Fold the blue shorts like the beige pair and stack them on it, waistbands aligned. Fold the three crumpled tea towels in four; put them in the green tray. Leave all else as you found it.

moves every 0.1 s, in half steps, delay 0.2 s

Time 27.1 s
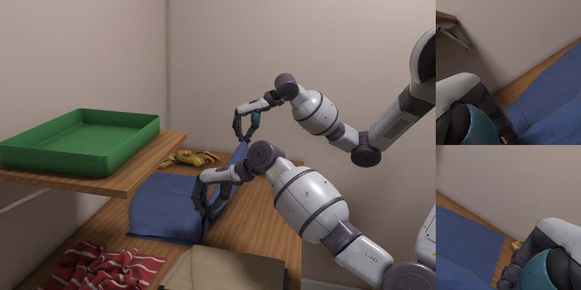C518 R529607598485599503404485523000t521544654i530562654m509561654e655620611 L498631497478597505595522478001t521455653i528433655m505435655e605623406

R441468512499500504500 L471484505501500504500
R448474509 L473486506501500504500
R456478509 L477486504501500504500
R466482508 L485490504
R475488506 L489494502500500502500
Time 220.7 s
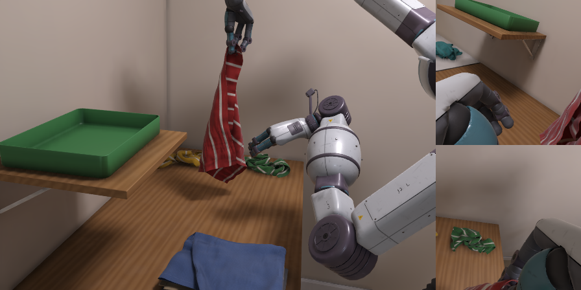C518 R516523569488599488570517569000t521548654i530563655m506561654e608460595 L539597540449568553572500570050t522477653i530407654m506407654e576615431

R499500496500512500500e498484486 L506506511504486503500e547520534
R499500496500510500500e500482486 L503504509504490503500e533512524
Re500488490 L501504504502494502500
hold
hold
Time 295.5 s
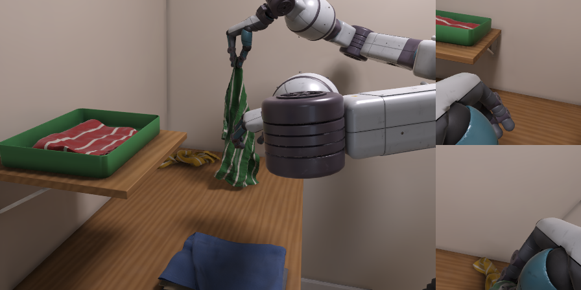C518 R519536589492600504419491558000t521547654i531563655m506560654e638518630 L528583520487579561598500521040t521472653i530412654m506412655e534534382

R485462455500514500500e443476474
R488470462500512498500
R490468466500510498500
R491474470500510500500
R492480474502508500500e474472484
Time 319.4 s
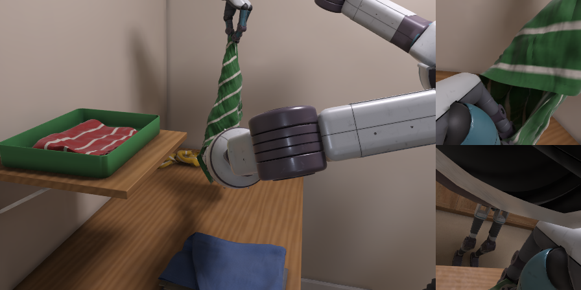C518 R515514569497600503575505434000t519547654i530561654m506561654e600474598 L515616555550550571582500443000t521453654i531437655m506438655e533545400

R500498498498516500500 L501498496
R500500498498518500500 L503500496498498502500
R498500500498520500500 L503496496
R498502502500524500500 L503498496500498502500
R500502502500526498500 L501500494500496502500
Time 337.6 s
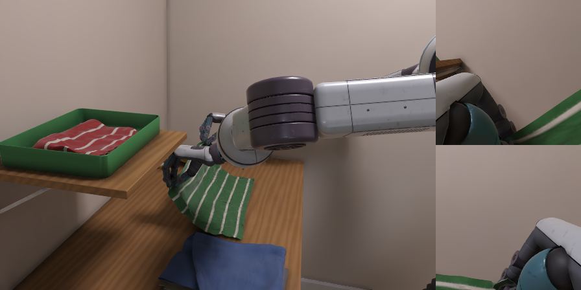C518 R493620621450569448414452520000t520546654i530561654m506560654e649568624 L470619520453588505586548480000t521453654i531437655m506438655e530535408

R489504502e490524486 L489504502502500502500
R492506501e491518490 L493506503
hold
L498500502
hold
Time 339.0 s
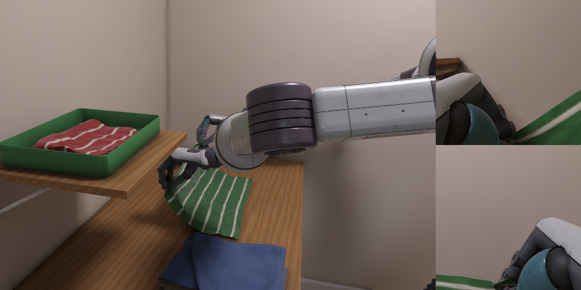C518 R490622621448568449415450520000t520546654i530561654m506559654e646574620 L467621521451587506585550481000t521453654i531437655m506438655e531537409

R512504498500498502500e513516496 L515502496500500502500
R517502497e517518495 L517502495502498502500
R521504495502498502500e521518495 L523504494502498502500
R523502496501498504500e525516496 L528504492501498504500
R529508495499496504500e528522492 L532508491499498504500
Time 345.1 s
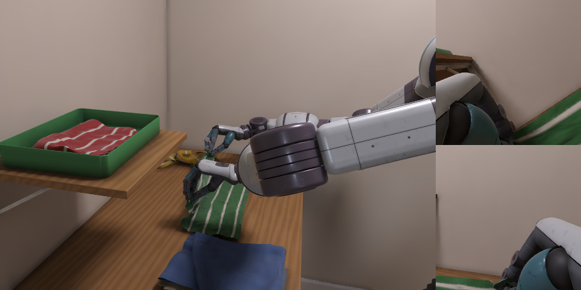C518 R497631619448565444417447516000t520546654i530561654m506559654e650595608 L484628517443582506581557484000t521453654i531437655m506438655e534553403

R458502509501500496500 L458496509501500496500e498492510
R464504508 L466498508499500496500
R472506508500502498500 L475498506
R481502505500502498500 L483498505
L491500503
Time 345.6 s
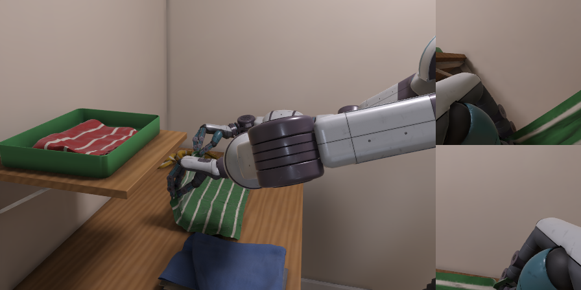C518 R485632622450566444415449516000t520546654i530561654m506559654e634592605 L472627519447584505583553484000t521453654i531437655m506438655e533550406

R498498500
hold
hold
hold
hold
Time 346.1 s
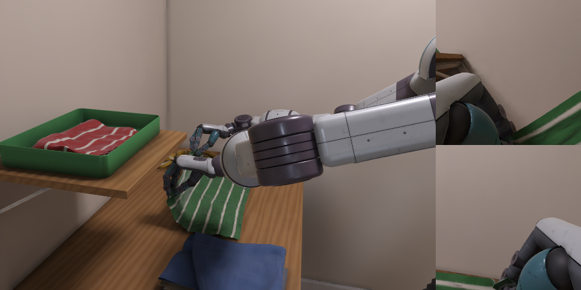C518 R483632623450567445415450517000t520546654i530561654m506559654e631591604 L470627520447584505583553484000t521453654i531437655m506438655e533550407

hold
hold
hold
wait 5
R504500501 L504498499
R508500499 L509498497
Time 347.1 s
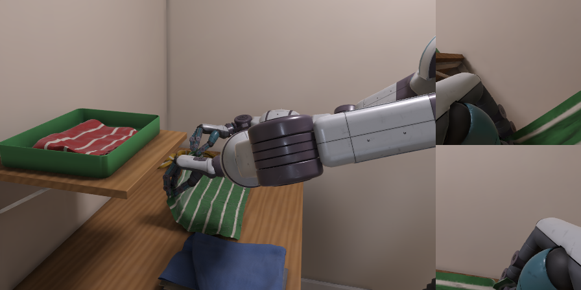C518 R483632623450567445415450517000t520546654i530561654m506559654e631591604 L470627520447584505583553484000t521453654i531437655m506438655e533550407

R514498498 L513498496
R519496497500498502500 L519498495
R523496496 L523496494502500502500e499496492
R525498494500500502500 L527496494
R530498493499500504500e540506513 L532498493500500502500
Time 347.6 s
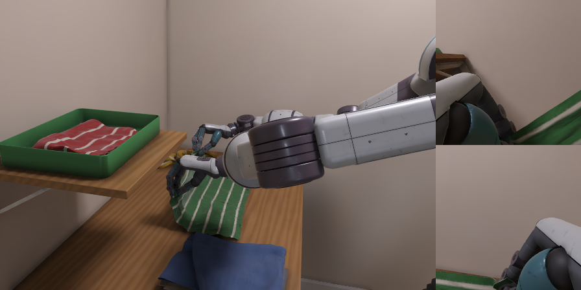C518 R485632622450566444415450516000t520546654i530561654m506559654e634592605 L472626519447584505583553484000t521453654i531437655m506438655e533551406

R534498493 L536500492499500504500
R537498494499500504500 L538502490
R538500492499500504500 L538502490499500504500e503504492
R538502492501500504500 L538504490501500504500e503504494
R536502492501500504500 L538508492e503508496
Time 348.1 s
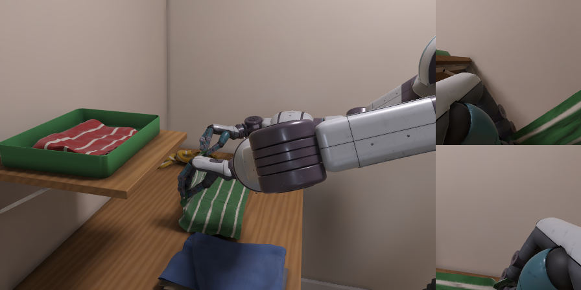C518 R494631620448565444417447516000t520546654i530561654m506559654e645594608 L482626517444583506581556484000t521453654i531437655m506438655e534552403

R538506490499500504500 L538514490500500502500e503514496
R538504492499498504500 L538514492499500504500e505514497
R536502494501498504500 L536512492e504514499
R536506494501500506500 L536514492501500504500e504516499
R536512492 L534518492e504518499
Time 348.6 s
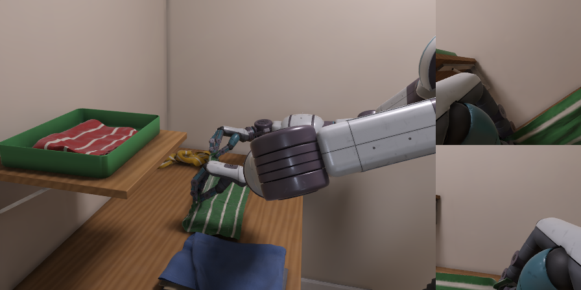C518 R503632618446564445418445516000t520546654i530561654m506559654e657596609 L491628515441581506579559484000t521453654i531437655m506438655e535554402

R534512492499500506500 L532518491501500504500e506518501
R534512493501500506500 L532518493
R536522490501498504500 L532526493499500504500
R534520493501498504500 L530526493
R532522493499500506500 L530528493499500504500e507522507
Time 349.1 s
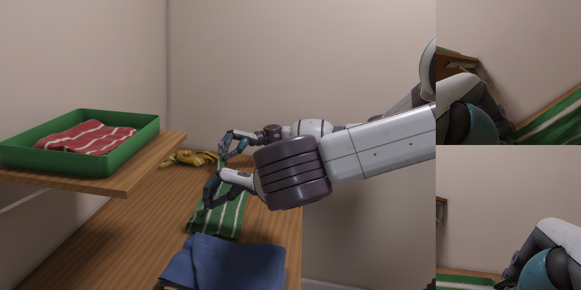C518 R513635616443561446421440515000t520546654i530560654m506559654e667600607 L501633513439579507577562485000t521453654i531437655m506438655e536559401

R530524493499500506500 L528528492501498504500e507520507
R528526492501500504500 L527528494501500504500e507522507
R525524494501500504500 L528528492e507524505
R523528494 L528530492499500504500e509526506
R523528494499500504500 L523528494501500504500e511524508
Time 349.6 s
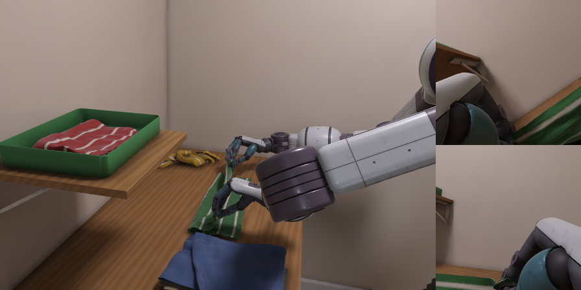C518 R521640614440559446424437515000t520546654i530560654m506559654e674605602 L508640511436576508575565485000t521453654i531437655m506438655e538565403

R521526497 L523528496501500504500e511522508
R519532495502498502500 L521530495e509524508
R515528496502500502500 L519526495500500502500e507522505
R512522498500500502500 L513520496502500502500e507516505
R511518498500500502500 L511518498502500502500
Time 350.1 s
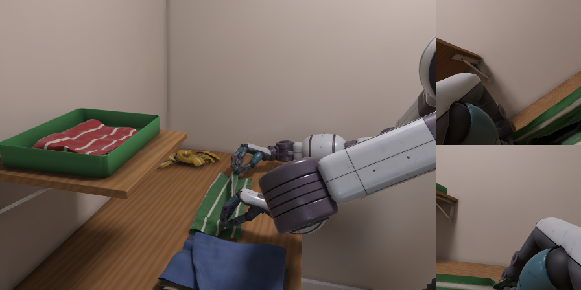C518 R527648613439558446426434514000t520546654i530560654m506559654e678610597 L514647510434574508573567486000t521453654i531437655m506438655e540571404

R507514497 L509512497
R505514497 L509512497
hold
hold
hold
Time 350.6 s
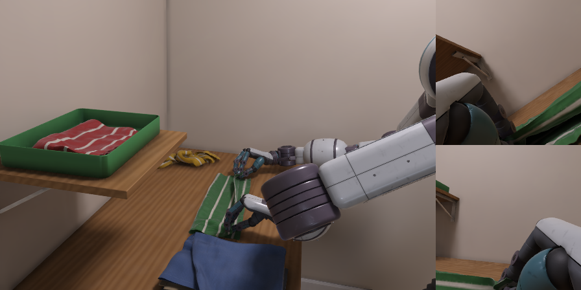C518 R529652612438557446427434515000t520546654i530560654m506559654e678612594 L517651509433573508572568486000t521453654i531437655m506438655e542574405

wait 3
R504500499 L500500500500500502500
R510500500t502511496i500497498m500502499 Lt502489496i499506498m500501498
R512500498t501500498i500509501m499511500 Lt501501498i499494500m500491499
R512498498t501493499i500517500m500514500 L500500500t501509499i499487500m500485499
R511498498t502493499i500519500m500515501 Lt501510500i499483501m500484500
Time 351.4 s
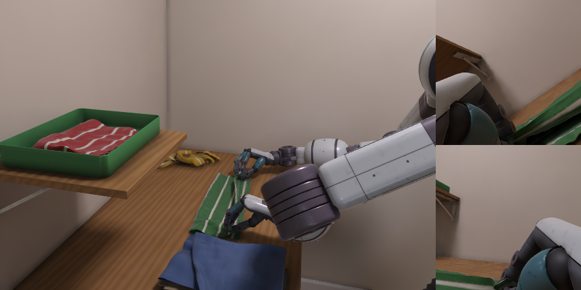C518 R530652612438557446426434514000t520545654i530560654m506561653e679612594 L517651509432573508572568486000t521453654i531437655m506438655e542575405

R511498498t501492501 Lt500509501i500488500m500491501
R511500496t500497501i500506500m500505501e508510487 L504500499t500503500i500496499
R513500496e507514483 L509500497t500501500
R515500496e512508488 L513500496
R519498495i500499500e519502497 L517498497
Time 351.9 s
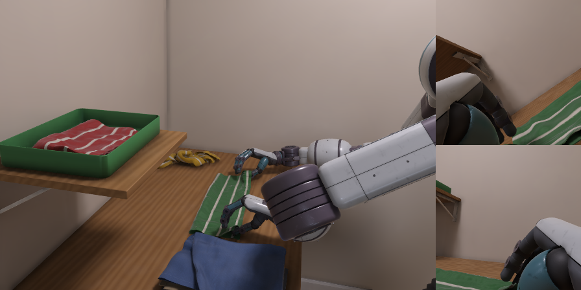C518 R533651611438557446427434514021t521537653i530579654m506577654e682613593 L517651509432573508572568486021t521462653i530421655m506421655e542575405

R523500494e525500498 L521498495
R525500494e525500498 L521496495e508518487
R525496496e525498498 L521494495e513522482
R525498494e525498496 L521496495e513522484
R525496494e525498498 L521494495
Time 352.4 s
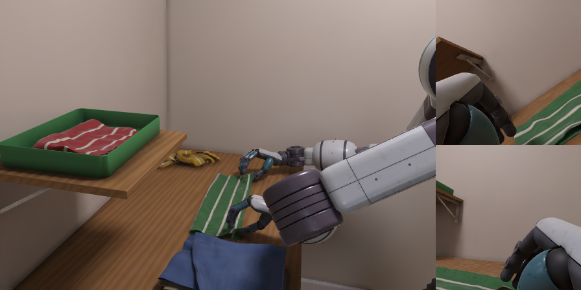C518 R539651610438557446427434514020t521538654i530578655m506578655e688614592 L522651508432573508572568486021t521463653i530422654m506421655e543577404

R525498494e525496498 L521494495
R525496494e525496498 L523492496e508512491
R525494496e525496498 L521490495e513518486
R525496494e523496498 L521494495e513522484
R521494495e521496497 L517488497e513516486
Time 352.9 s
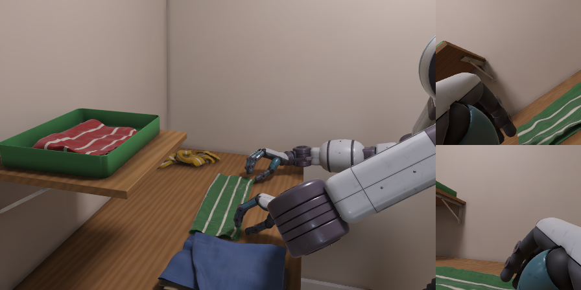C518 R545650609438557446427434514020t521538654i530578655m506578655e695613591 L528649507432573508572568486021t521463653i530422654m506421655e545580401

R517496497e516496499 L515492496
R511498498e511498498 L511496498
R504498499e504500499
Re502500500 L502498500
hold
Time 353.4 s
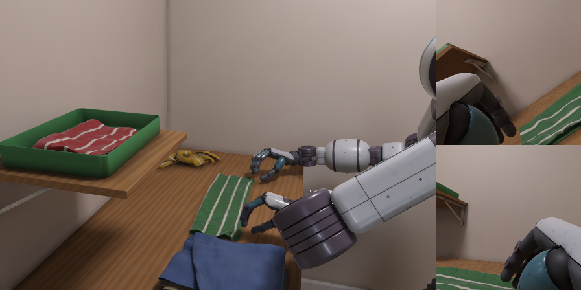C518 R550649607438557446427434514020t521538654i530578655m506578655e700612590 L532647506432573508572568486021t521463653i530422654m506421655e548584398

L500500500
hold
Re495516481
Re488532462
R500502498e484540453
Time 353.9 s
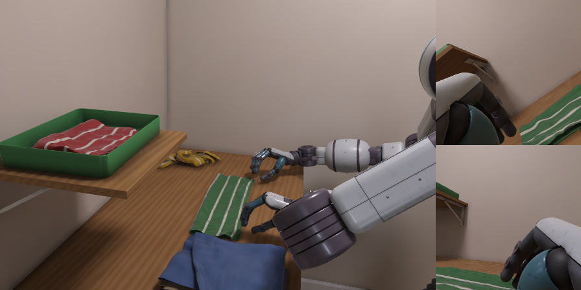C518 R550649607438557446427434514020t521538654i530578655m506578655e700612590 L532647506432573508572568486021t521463653i530422654m506421655e548584398

Re482540452
Re478540452
Re474538449
Re470536448
R500500498e466534448
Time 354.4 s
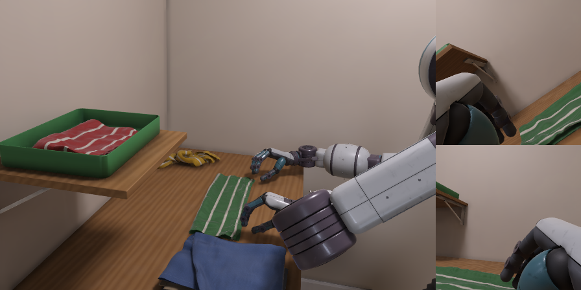C518 R550649608438557446427434514020t521538654i530578655m506578655e696622579 L532647506432573508572568486021t521463653i530422654m506421655e548584398

R500500498t500499500i500502500m500502500e468530452 L500500500t500502500i500497500m500498499
R496492499502502498500t500495500i500505500m500505500e479518468 L500494502498504498500t500506500i500494500m500494499
R493484503503506494500t500492500i500508500m500508500e498506486 L499492504499508496500t500509500i500491500m500491500
R491474505504510490500t500489500i500510500m500510500e514496502 L497486506497512493500t500511500i500490500m500489500
R491470507506512487500i500508500m500508500 L497486508495514491500t500511500i500489500m500489500
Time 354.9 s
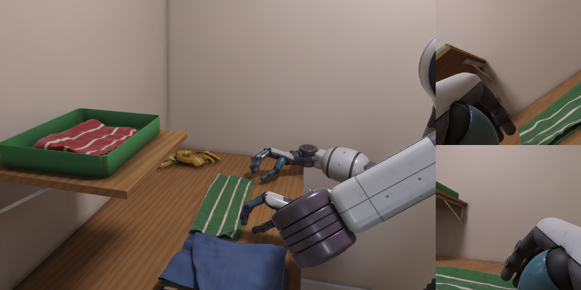C518 R549648608438558448426434515026t521535654i530581655m506581655e689630566 L532646506433574509572568484028t521466653i530418654m506418654e548583398

R487464508509514485500 L496478510496518489500t500511500i500489500m500489500
R480458509509518481500 L496476513496522487500t500509500i500492500m500492500
R476454510510522479500 L493474517494526487500t500505500
R474454512510524479500 L490474521492528485500e476436476
R469458515510526479500 L490474523493528483500e475432480
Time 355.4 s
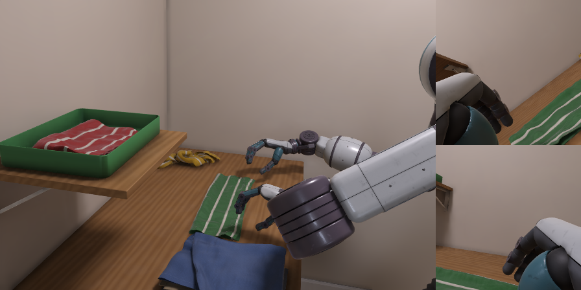C518 R546639610440570460420444521045t521526654i530591655m506591655e695626572 L531641509442580516574560470060t521482653i530402654m506402654e544575393

R467460517508528479500 L488476524493528483500e477432480
R464462518505530481500 L489482527493530483500e481436483
R462462522503532482500 L489484529493530483500
R461466524503532482500 L489490529492530485500
R459468526503532480500 L486494532490530486500
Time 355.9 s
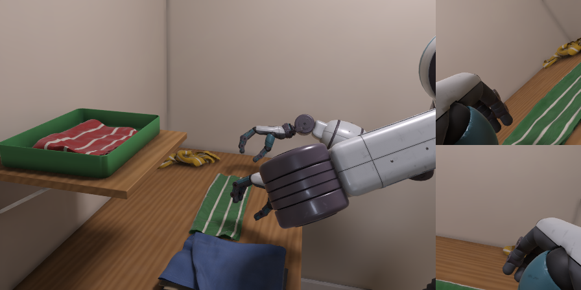C518 R538629615447582478418457538045t521526654i530591655m506591655e694620582 L529636516459588522570547447062t521483653i530401654m506401654e538558388

R457470525503532480500 L488498536489532490500e483442519
R457472529503532480500 L487498540489532494500e483440530
R457476529503532480500 L487502542489532494500e483442540
R455478527503530480500 L488500547489532494500
R453484525503530480500 L488504549487532494500
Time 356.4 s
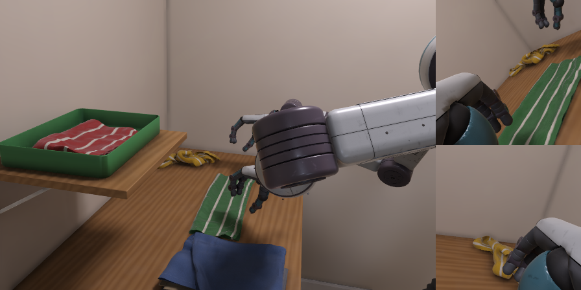C518 R527621623457590494426469560045t521526654i530591655m506591655e673625578 L527635526473593523556535425062t521483653i530401654m506401654e534544391

R453486527503532480500 L485502550489532494500
R453494525501532480500 L483502552489532494500
R454500523499532484500 L483504552489530494500
R454500523496532487500 L483502554489530496500
R456502523496534489500 L483506552489532496500
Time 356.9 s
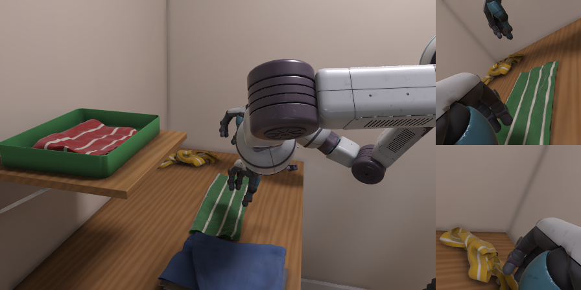C518 R516617631472596505442479579045t521525654i530591655m506591655e647622576 L524636539484597519532523408062t521483653i530401654m506401654e530529407

R456502523495534491500 L480506549487532496500
R454502521493534491500 L478506547487530496500
R452504522493534491500 L478506547489528496500
R454504521493532491500 L479514543490528496500
R459506517495528491500 L480530535492524501500e524508583
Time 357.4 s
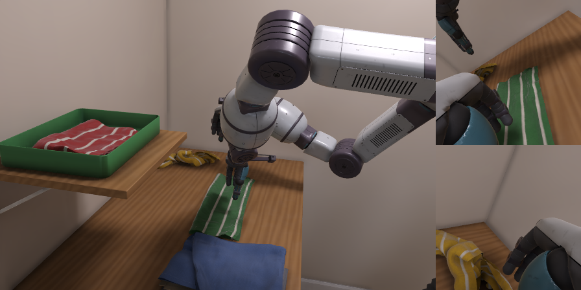C518 R504617638482598507468488594045t521525654i530591655m506591655e624616573 L520638552491599511505512401062t521483653i530401654m506401654e533510436

R463504512495526493500 L481542529491520503500e515536557
R470504511497522495500 L484548522493516503500e509550540
R476502510497516495500 L487544518496514501500e507550530
R481500507498512498500 L489530516498510502500e507540519
R489504504498510498500 L494524511498506502500e506532513
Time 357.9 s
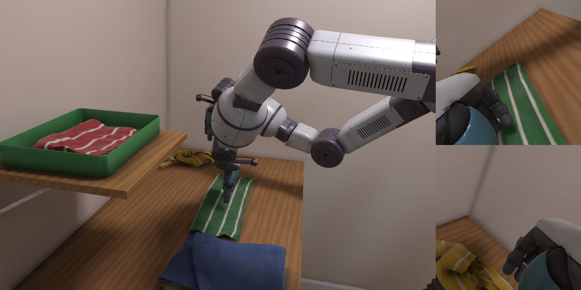C518 R496618642489599506490493599045t521525654i530591655m506591655e606605570 L516647560493600506486505401062t521483653i530401654m506401654e538514456

L497512506
hold
R500504498
hold
hold
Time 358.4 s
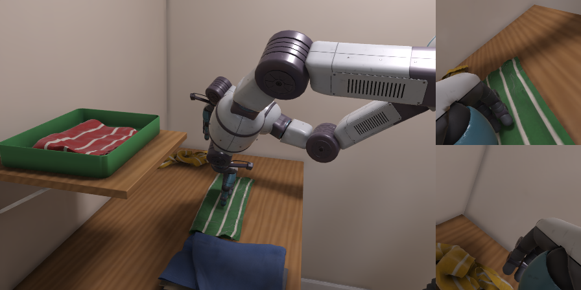C518 R493618643491599505497495600045t521525654i530591655m506591655e601600570 L514652562492600504481503402062t521483653i530401654m506401654e539520460

hold
hold
R500500502
hold
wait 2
L500506500
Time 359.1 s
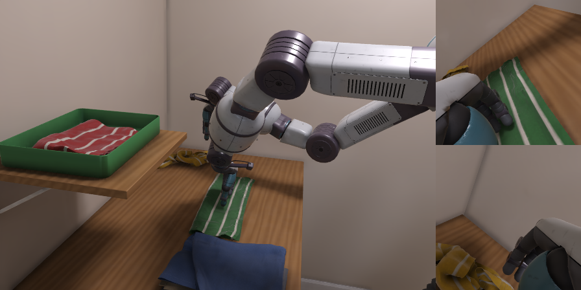C518 R493618644490599505497495600045t521525654i530591655m506591655e600600570 L514652562492600505481503402062t521483653i530401654m506401654e539520459

L500512500500502500500
L500518500
L500518500
L500518498
L500518498
L500516498500500500500
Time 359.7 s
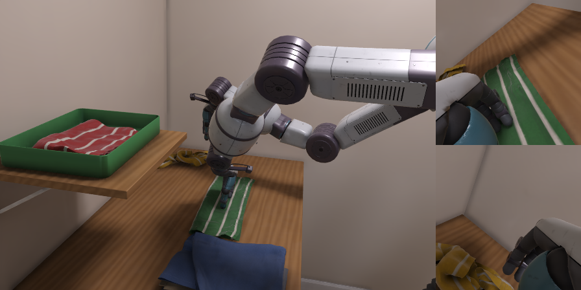C518 R493618644490599505497495600045t521525654i530591655m506591655e601600570 L514655562492600505480503402062t521483653i530401654m506401654e539523460

L500512500
L500510500t501502500
L500508500t502502500
hold
L500506500t502502501i500499501
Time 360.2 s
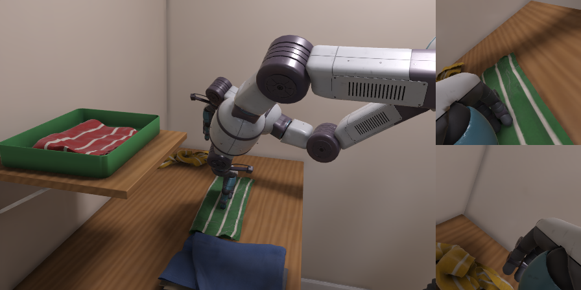C518 R493619643490599505497495600045t521525654i530591655m506591655e601600570 L514655562492600503481501402061t520482653i530402654m506401654e540523461

hold
L500506500502500500500t502502501
Li500499500
hold
Lt502501500i500501499
Lt501497500i500505500m500504500
Lt501495500
L500506498i500505500m500505500
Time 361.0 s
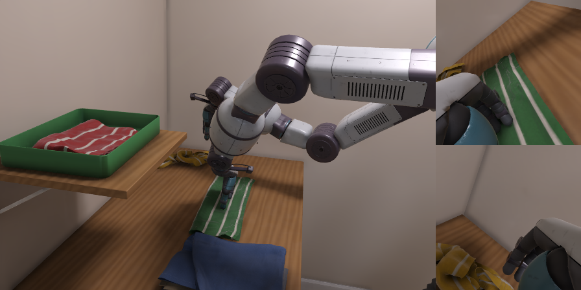C518 R493618643490599505497495600045t521525654i530591655m506591655e601600570 L514655562491600503481502402061t521483653i530401655m506401654e540523461

Li500506500m500505500
Lt500495500i500506500
Li500506500m500504500
L502506502t500495500i500506500m500504501
Lt501495500i500506500m500504501
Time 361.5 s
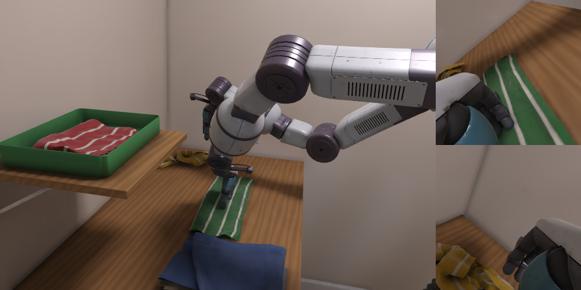C518 R493618643490599505497494600045t521525654i530591655m506591655e600600570 L514655562491600503481502402052t521480653i530409655m506408654e540522461

Lt501494500i500506500m500505500
Lt501494500i500507500m500506500
Lt501494500i500507500m500506500
Lt501494500i500507500m500506500
Lt501494499i500508499m500506499
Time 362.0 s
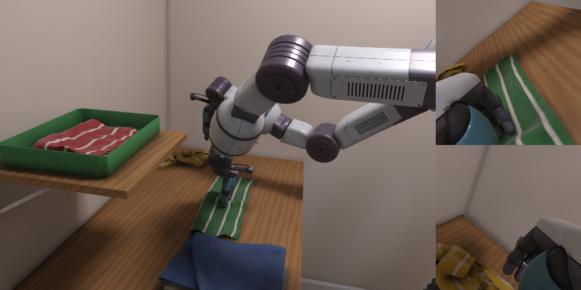C518 R493618643490599505497494600045t521525654i530591655m506591655e600600570 L514655562491600504481502402040t521476654i530417655m506415655e540523460

Lt501493499i500508499m500506499
Li500508499m500505500
Lt500495500i500506500m500504500
Lt500496500i500506500m500504500
Lt500495500i500506500m500505500
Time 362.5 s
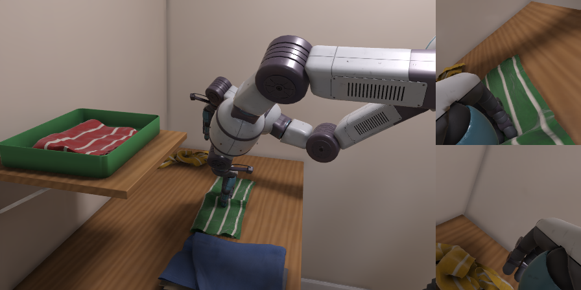C518 R493618643490599505497495600045t521525654i530591655m506591655e601600570 L514655562492600504481502402023t521469653i530427655m506424654e540523460

L500506498t500494500i500507499m500505500
R500502500 Lt500494500i500508499m500505500
Lt500494500i500507499m500505500
Lt501494500m500505500
Lt501494500m500505500
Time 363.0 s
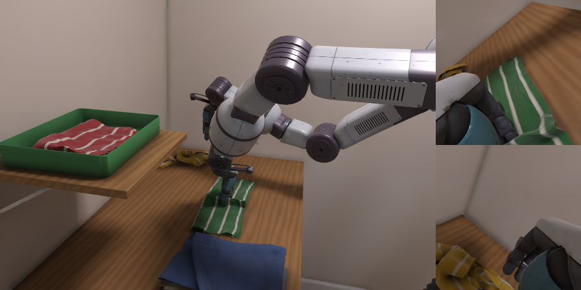C518 R493618643490599505497495600045t521525654i530591655m506591655e601600570 L514655562492600504481503402010t521463653i530435655m506431654e540523460

Lt501493500m500505500
Lt501492498i500505498m500502499
Lt502485496i500509497m500504498
Lt502478493i499514494m501506496
hold
